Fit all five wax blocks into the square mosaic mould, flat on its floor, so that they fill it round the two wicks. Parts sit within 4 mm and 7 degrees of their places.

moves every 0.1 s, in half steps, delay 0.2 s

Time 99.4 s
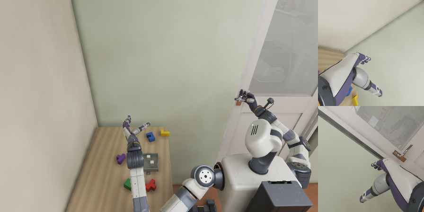C535 R630658503419493558558498581096t515488623i521606624m504606625r487607622l472604602e718715450 L475660437545488588589497454096t515512623i521394624m504394625r487393622l472396602e494728331

hold
R500498500 L500498500
R500492500e500492500 L500492500e500492500
R500484500e500484500 L500484500e500484500
R500474500e500474500 L500474500e500474500
R500468500e500466500 L500468500e500466500
R500458500e500458500 L500458500e500458500
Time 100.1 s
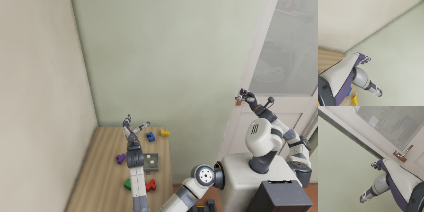C535 R630656503419493558558498581096t515488623i521606624m504606625r487607622l472604602e718713450 L475658437545488588589497454096t515512623i521394624m504394625r487393622l472396602e493727331

R500450500e499452502 L500450500e500452500
R500442500e498446504 L500442500e496446503
R500444500e498446504 L500442500e496446503
R500446500e499448502 L500446500e497448501
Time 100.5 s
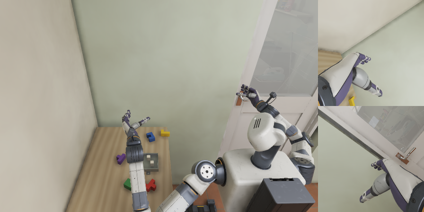C535 R630648503419493558558498581096t515488623i521606624m504606625r487607622l472604602e718706450 L475650437545488588589497454096t515512623i521394624m504394625r487393622l472396602e493720331

R500452500e500450500 L500452500e501452498
R500452500e500452500 L500454500e501452498
R500454500e500454500 L500454500e500454500
R500452500e500452500 L500452500e500452500
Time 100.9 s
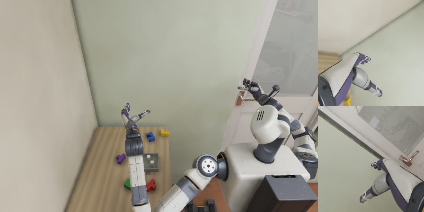C535 R630637503419493558558498581096t515488623i521606624m504606625r487607622l472604602e717696450 L475639437545488588589497454096t515512623i521394624m504394625r487393622l472396602e493709331

R500450500e500450500 L500450500e500452500
R500452500e501452498 L500452500e501452498
R500452500e500452500 L500452500e500452500
R500454500e500454500 L500454500e500454500
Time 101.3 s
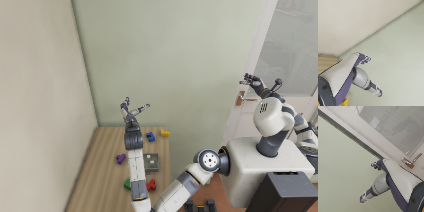C535 R630628503419493558558498581096t515488623i521606624m504606625r487607622l472604602e717686450 L475630437545488588589496454096t515512623i521394624m504394625r487393622l472396602e493700331

R500454500e500454500 L500454500e500454500
R500454500e501454498 L500454500e500454500
R500452500e500452500 L500452500e500452500
R500452500e500452500 L500452500e500452500
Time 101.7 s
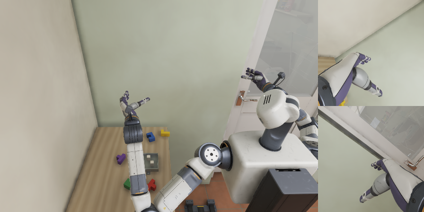C535 R630619503419493558558498581096t515488623i521606624m504606625r487607622l472604602e717677450 L475621437545488588589496454096t515512623i521394624m504394625r487393622l472396602e493691331

R500454500e501454498 L500454500e501454498
R500452500e500452500 L500452500e500452500
R500454500e501454498 L500454500e500454500
R500452500e500452500 L500452500e500452500
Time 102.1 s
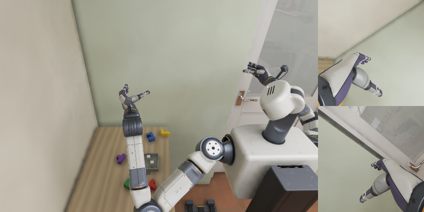C535 R630610503419493558558498581096t515488623i521606624m504606625r487607622l472604602e717668450 L475612437545488588589497454096t515512623i521394624m504394625r487393622l472396602e493682331

R500452500e500452500 L500452500e500452500
R500452500e500452500 L500452500e500452500
R500452500e500452500 L500452500e500452500
R500452500e500454500 L500454500e500452500
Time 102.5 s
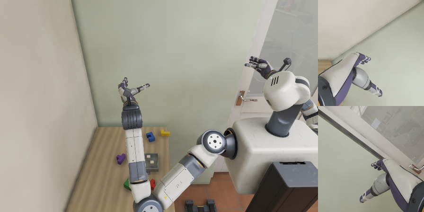C535 R630601503419493558558498581096t515488623i521606624m504606625r487607622l472604602e717659450 L475603437545488588589497454096t515512623i521394624m504394625r487393622l472396602e493673331

R500454500e500454500 L500454500e500454500
R500454500e500454500 L500454500e500454500
R500456500e501454498 L500454500e500454500
R500454500e501454498 L500454500e500454500
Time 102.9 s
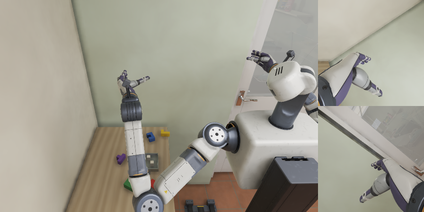C535 R630592503419493558558498581096t515488623i521606624m504606625r487607622l472604602e717650450 L475594437545488588589496454096t515512623i521394624m504394625r487393622l472396602e493664331

R500454500e500454500 L500454500e500454500
R500454500e500456500 L500454500e500456500
R500458500e501456498 L500458500e503456499
R500464500e503460495 L500464500e506460497
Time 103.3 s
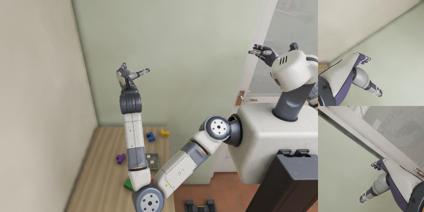C535 R630584503419493558558498581096t515488623i521606624m504606625r487607622l472604602e717642450 L475586437545488588589497454096t515512623i521394624m504394625r487393622l472396602e493656331

R500472500e503468495 L500472500e506468497
R501480498e502480496 L501480498e504478497
Re500492500 L500490500
hold
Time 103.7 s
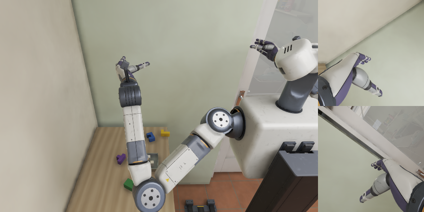C535 R630577503419493558558498581096t515488623i521606624m504606625r487607622l472604602e718634450 L475579437545488588589497454096t515512623i521394624m504394625r487393622l472396602e493648331

R499498502
hold
hold
hold
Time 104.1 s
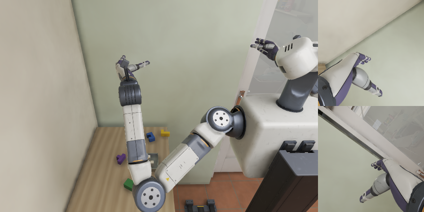C535 R630576503419493558558498581096t515488623i521606624m504606625r487607622l472604602e718633450 L475578437545488588589497454096t515512623i521394624m504394625r487393622l472396602e493647331

hold
Li499500500m500510500r500504501
Li497500500m500534493r500524499l501512505
Li495500500m501555471r501558481l504543504
Li495500500m502550457r502560455l507563481
Lm502528461r503539449l506551456
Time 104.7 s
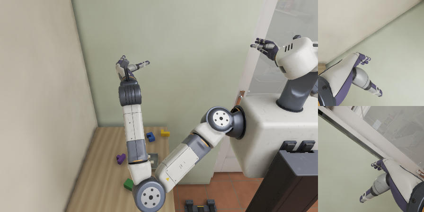C535 R630576503419493558558498581096t515488623i521606624m504606625r487607622l472604602e718633450 L475578437545488588589497454096t515512623i520394624m504407625r487400622l472398604e493647331

Lm501508479l503524456
Lm501503492l500502475
Lm500500494l500499494
Lr500500498l501500498
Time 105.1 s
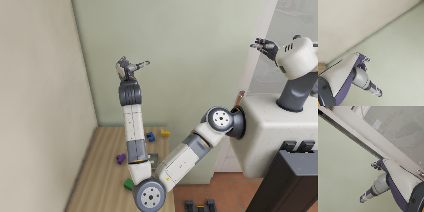C535 R630576503419493558558498581096t515488623i521606624m504606625r487607622l472604602e718633450 L475578437545488588589497454072t515512623i515395624m506456580r490460572l479463569e493646331

Lr500500497l501499498
Lr500500498l501500498
Lr500500498
Ll500500499
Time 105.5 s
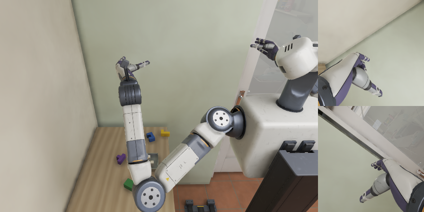C535 R630576503419493558558498581096t515488623i521606624m504606625r487607622l472604602e718633450 L475578437545488588589497454072t515512623i515395624m506456574r490460568l479462561e493646331

L500498500
L500494500503500499500
L499488502504500497500e498492499
L498484504506500497500e497486496
L497478505509502496500e495480497
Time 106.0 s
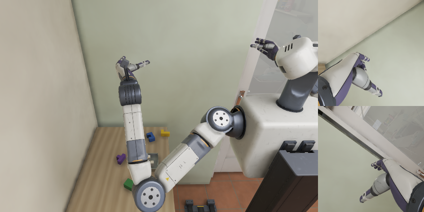C535 R630576503419493558558498581096t515488623i521606624m504606625r487607622l472604602e718633450 L475578437545488588589497454072t515512623i515395624m506456574r490460566l479461559e493646331

L496472507512502495500e493478496
L495466509514502491500e491472495
L497462510516502491500e490468497
L497456510519504490500e488466496
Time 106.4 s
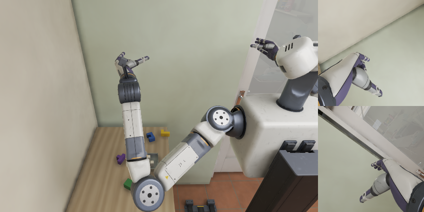C535 R630576503419493558558498581096t515488623i521606624m504606625r487607622l472604602e718633450 L475573438546480587588497453072t515512623i515395624m506456574r490460566l479461559e492643331

L498452512519506490500e487462495
L497448514522506489500e485456499
L499444515524508486500e485452503
L499444515526510485500e486454501
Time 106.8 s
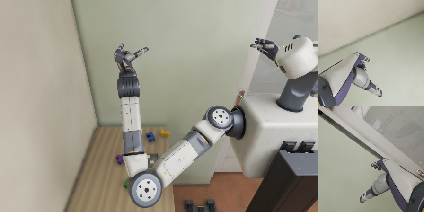C535 R630576503419493558558498581096t515488623i521606624m504606625r487607622l472604602e718633450 L474565439546469583587496451072t515512623i515395624m506456574r490460566l479461559e490637330

L500442516529512484500e485450503
L500442516530514482500e484448505
L502440517531518480500e482442513
L500444516534520480500e483444516
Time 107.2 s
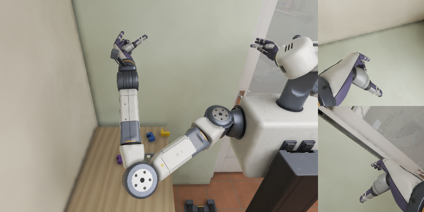C535 R630576503419493558558498581096t515488623i521606624m504606625r487607622l472604602e718633450 L474552442547449572583497444072t515512623i515395624m506456574r490460566l479461559e487628330

L499446518535522478500e480440524
Re503498499 L499450518535524478500e480442525
L498456517536528476500e480442533
L499464515538530475500e480444537
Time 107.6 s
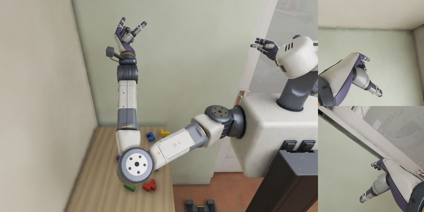C535 R630576503419493558558498581096t515488623i521606624m504606625r487607622l472604602e718633450 L475541445548429552574500433072t515512623i515395624m506456574r490460566l479461559e484617333

L497470514538534475500e480448541
L498478517539536473500e478452549
L500488521539540473500e476460557
L506500526539542473500e475462568
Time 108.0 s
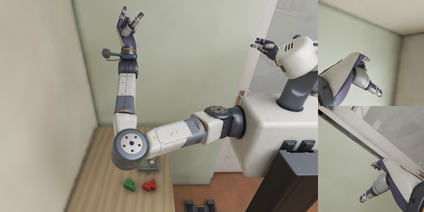C535 R630576503419493558558498581096t515488623i521606624m504606625r487607622l472604602e718632450 L474533447542413523559507419072t515512623i515395624m506456574r490460566l479461559e480607340

L514514533537542474500e475472573
L526530541530542473500e475482580
L535542549527540471500e475494584
L541554554522536468500e476508587
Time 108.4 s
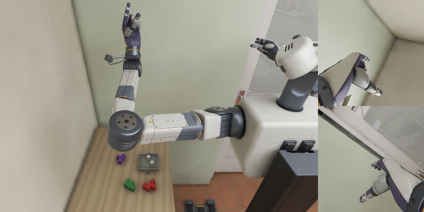C535 R630576503419493558558498581096t515488623i521606624m504606625r487607622l472604602e718632450 L475533451528404491538519409072t515512623i515395624m506456574r490460566l479461559e475600352

L543568555516534466500e478524591
L542578552512530461500e481538585
L534588546508526456500e486552581
L523596537503520452500e491568572
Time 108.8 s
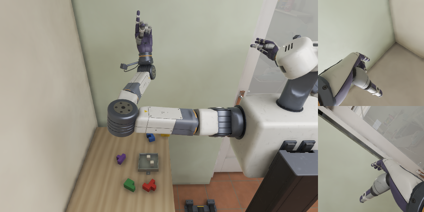C535 R630576503419493558558498581096t515488623i521606624m504606625r487607622l472604602e718632450 L482544460503403475520525405072t515512623i515395624m506456574r490460566l479461559e471600368

L511604526500514450500e494574562
Re500500500 L501612514499508447500e501582548
L491620504495504445500e506590535
L480632494493498442500e512600525
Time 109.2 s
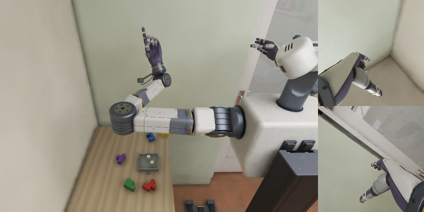C535 R630576504419493558558498581096t515488623i521606624m504606625r487607622l472604602e718632450 L484563467470408475516521404072t515512623i515395624m506456574r490460566l479461559e469612382

L475642484490496438500e516604509
L472646476490494438500e521606495
L470658472489498435500e529610479
L469670470491500432500e540616465
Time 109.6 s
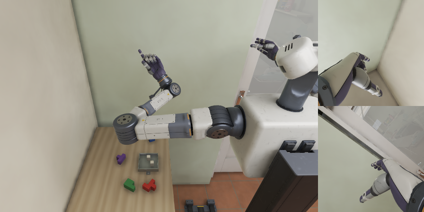C535 R630576504419493558558498581096t515488623i521606624m504606625r487607622l472604602e718632450 L480588465437425478523509403072t515512623i515395624m506456574r490460566l479461559e471629387

L472684467499504427500e549616451
L480690466507506424500e557612440
L489692462514506423500e567604431
L497686460520502425500e573594423
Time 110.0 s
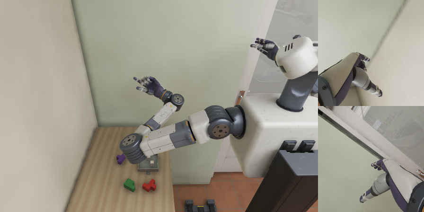C535 R630576503419493558558498581096t515488623i521606624m504606625r487607622l472604602e718632450 L473622460411459482522494403072t515512623i515395624m506456574r490460566l479461559e477650381

L506676455525498427500e578580419
L512664448527492428500e580566418
L519656440528488431500e583556413
L523642433527482437500e584542416
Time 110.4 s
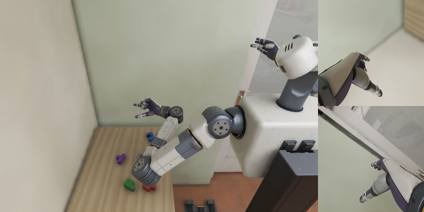C535 R630576503419493558558498581096t515488623i521606624m504606625r487607622l472604602e718632450 L472659452402508481519497402072t515512623i515395624m506456574r490460566l479461559e490668367

L526630426527476442500e584530416
L528618422527472446500e582520419
L529606420527468451500e583512422
L529594420524468456500e580506427
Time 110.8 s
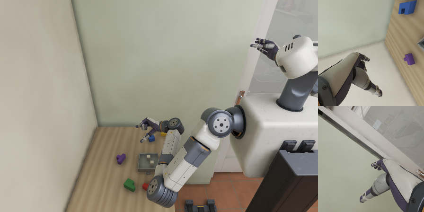C535 R630576503419493558558498581096t515488623i521606624m504606625r487607622l472604602e718632450 L477688438417550475532504405072t515512623i515395624m506456574r490460566l479461559e506677350

L529582420521466461500e577498433
L529572420519466465500e573492437
L527560424519466469500e569488444
L525552427517466473500e563486450
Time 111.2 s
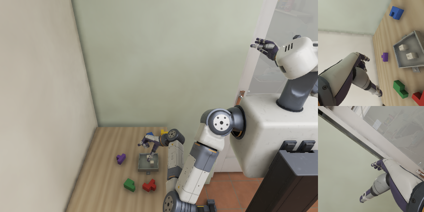C535 R630576503419493558558498581096t515488623i521606624m504606625r487607622l472604602e718632450 L483706423442575469553506415072t515512623i515395624m506456574r490460566l479461559e521678336

L524544434515468476500e559484457
L521536441512470482500e551482464
L520530447509474484500e547484468
L515526451508476486500e541484474
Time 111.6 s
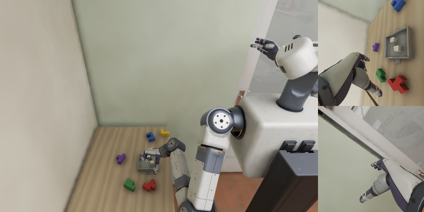C535 R630576503419493558558498581096t515488623i521606624m504606625r487607622l472604602e718632450 L489716409463587468571504429072t515512623i515395624m506456574r490460566l479461559e534675326

L514520457508480489500e536484476
L512516465507484492500e528486481
L510510473506486494500e521490486
L505506482503490495500
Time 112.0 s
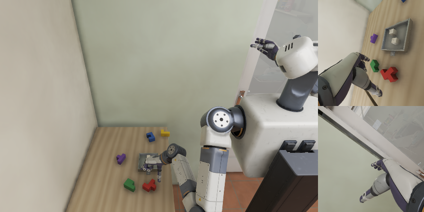C535 R630576503419493558558498581096t515488623i521606624m504606625r487607622l472604602e718632450 L492721400475592468581501441072t515512623i515395624m506456574r490460566l479461559e542672320

L503504490
hold
hold
hold
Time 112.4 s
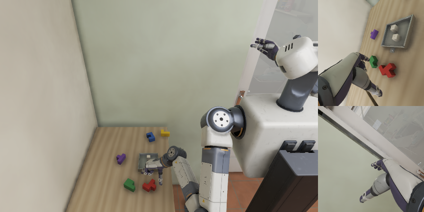C535 R630576503419493558558498581096t515488623i521606624m504606625r487607622l472604602e718632450 L494722397480593469584500446072t515512623i515395624m506456574r490460566l479461559e545670318

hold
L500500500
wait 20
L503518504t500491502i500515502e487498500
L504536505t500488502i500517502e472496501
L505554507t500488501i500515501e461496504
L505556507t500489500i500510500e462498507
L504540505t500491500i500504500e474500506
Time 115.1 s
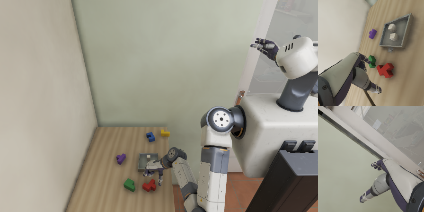C535 R630576503419493558558498581096t515488623i521606624m504606625r487607622l472604602e718632450 L494727398480593468584500445055t515503625i515409626m506456574r490460566l479461559e542670318

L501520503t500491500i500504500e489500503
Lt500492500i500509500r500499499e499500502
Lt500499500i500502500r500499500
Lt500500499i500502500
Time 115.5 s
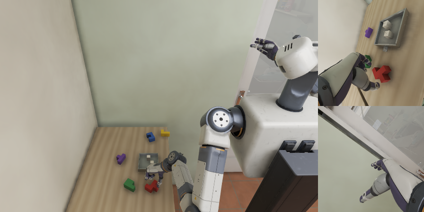C535 R630576504419493558558498581096t515488623i521606624m504606625r487607622l472604602e718632450 L495733398480593468584500446041t515492625i515416626m506456574r490460566l479461559e537670319

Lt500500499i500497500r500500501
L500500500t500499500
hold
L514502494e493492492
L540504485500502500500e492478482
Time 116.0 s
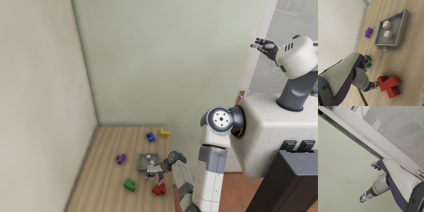C535 R630576503419493558558498581096t515488623i521606624m504606625r487607622l472604602e718632449 L495733398480593469584500446037t515490624i515418626m506456574r490460566l479461559e538670319

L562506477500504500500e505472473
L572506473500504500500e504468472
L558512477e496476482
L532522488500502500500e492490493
